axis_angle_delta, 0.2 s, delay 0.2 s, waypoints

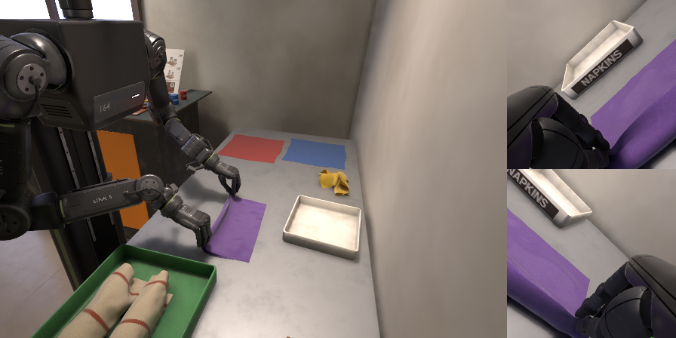R 361 -65 841, 26 0 -96, 96 0 26, 0, tips 12 36 104, 18 43 106, 2 39 106, -11 38 102, -23 39 91. L 360 177 841, 26 0 -97, -97 0 -26, 0, tips 12 -33 105, 19 -41 105, 4 -39 105, -10 -38 102, -24 -40 92. Base. Camera 627 -608 1383, -21 85 -48, 97 26 3

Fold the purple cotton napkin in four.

right position: -3.1 0.0 -1.6; rotation: -0.08 1.00 0.02 1.0; thumb: 0.4 2.1 -1.1; index: -0.1 -1.6 -0.7; middle: 0.2 -0.7 -0.4; ring: 0.0 0.0 0.0
left position: -3.1 0.0 -1.4; rotation: 0.02 1.00 -0.08 1.0; gripper: 0.1; thumb: 0.3 -2.4 -1.1; index: -0.3 1.4 -0.6; middle: 0.1 0.7 -0.4; ring: 0.0 0.0 0.0; little: 0.0 -0.1 0.0
base: 0.1 0.0 0.0
